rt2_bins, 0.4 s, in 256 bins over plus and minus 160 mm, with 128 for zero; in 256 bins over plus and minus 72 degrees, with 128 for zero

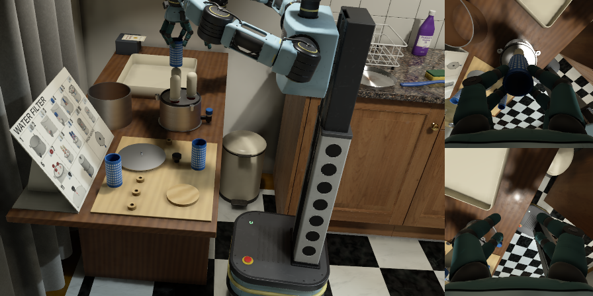R 379 -297 1041, 1 0 -100, -87 -49 -1, 55, tips 18 -36 131, 19 36 131, -19 36 131, -19 -36 131. L 499 -63 1115, 0 0 -100, -75 -66 0, 26, tips 19 20 131, 19 -22 131, -19 -23 131, -19 20 131. Base. Camera 193 1479 1681, 6 -84 -54, -99 -12 7

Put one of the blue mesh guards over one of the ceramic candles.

0 128 128 128 128 128 128 128 128 128 128 128 128 128 128 128 128 128 128 128 127 128 112 128 127 128 230 128 128 128 128 129 128 128 128 128 128 128 129 128 128 128
